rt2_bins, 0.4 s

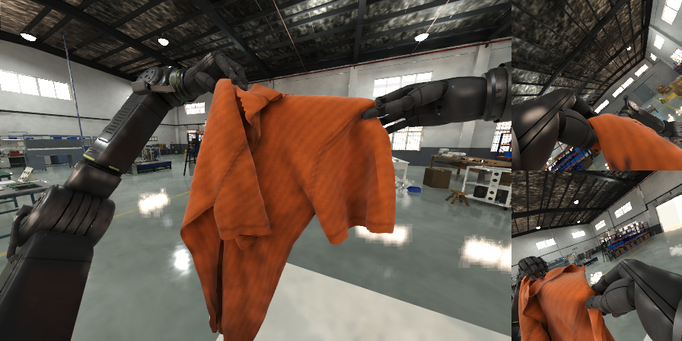R 460 19 1661, -33 88 -33, 87 42 26, 0, tips 14 36 105, 19 46 107, 4 44 106, -10 38 102, -23 40 92. L 410 223 1711, 12 -81 -57, -8 56 -82, 0, tips 14 -32 105, 19 -44 106, 4 -42 106, -10 -38 103, -24 -40 92. Base. Head 28 10. Camera 136 45 1622, 87 46 -18, 47 -88 0

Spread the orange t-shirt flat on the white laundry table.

0 128 128 128 128 128 128 255 128 128 128 128 128 128 128 128 128 128 128 128 128 128 128 128 128 128 128 128 128 255 128 128 128 128 128 128 128 128 128 128 128 128 128 128 128 128 128 128 128 128
